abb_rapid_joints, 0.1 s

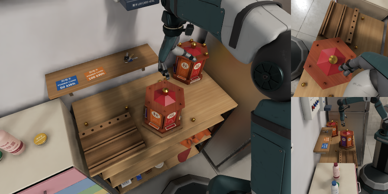R joints 58 25 78 83 -71, 289 -423 296, -63 -6 -77, 74 24 -63, 96, tips 15 -12 123, 24 106 124, 6 106 125. Torso joints 576. Base. Camera 317 54 730, 13 -58 -80, -98 -20 -1
MoveAbsJ [58.3,25.2,77.9,83.5,-71.2], vmax, fine, tool0;
g_MoveTo 96.0;
Set_thumb [15.4,-11.7,123.0];
Set_index [24.2,105.5,124.4];
Set_middle [6.4,105.6,125.4];
Set_torso [576.2];
Set_base [0.0,0.0,0.0];

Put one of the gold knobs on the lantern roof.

MoveAbsJ [59.1,26.3,77.8,82.8,-73.6], vmax, fine, tool0;
g_MoveTo 83.9;
Set_thumb [15.4,3.3,124.0];
Set_index [24.2,95.5,125.4];
Set_middle [6.4,93.6,125.4];
Set_base [0.1,0.0,0.0];
